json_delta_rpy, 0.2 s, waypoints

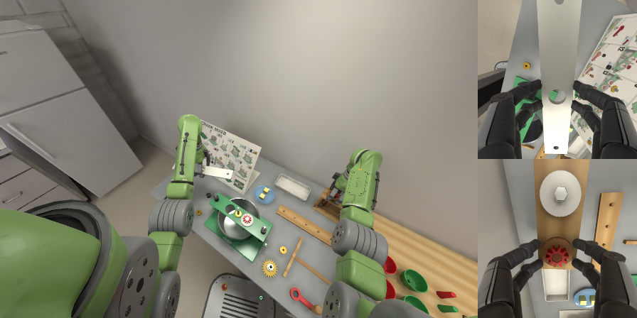R 576 -347 137, 0 1 -100, -92 39 1, 49, tips 19 -33 147, 18 32 146, -18 32 146, -18 -32 146. L 522 289 226, 0 0 -100, 100 1 0, 44, tips 18 30 146, 18 -30 146, -18 -30 146, -18 30 146. Base. Camera 111 17 826, 64 14 -75, 22 -98 0

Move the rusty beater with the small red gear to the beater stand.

{"right": {"position": {"x": -0.4, "y": -1.7, "z": 16.1}, "rotation": {"roll": 0.0, "pitch": 0.1, "yaw": -1.0}, "thumb": {"thumb_x": -0.8, "thumb_y": 0.4, "thumb_z": 0.4}, "index": {"index_x": 0.0, "index_y": 0.2, "index_z": -0.1}, "middle": {"middle_x": 0.0, "middle_y": 0.1, "middle_z": -0.1}, "ring": {"ring_x": 0.0, "ring_y": 0.0, "ring_z": -0.2}}, "left": {"position": {"x": -0.1, "y": 0.0, "z": 0.5}, "grip": 0.23, "thumb": {"thumb_x": -0.2, "thumb_y": -21.1, "thumb_z": -7.0}, "index": {"index_x": -1.0, "index_y": 31.0, "index_z": -11.0}, "middle": {"middle_x": 1.0, "middle_y": 31.1, "middle_z": -11.0}, "ring": {"ring_x": 1.0, "ring_y": -30.9, "ring_z": -11.9}}}
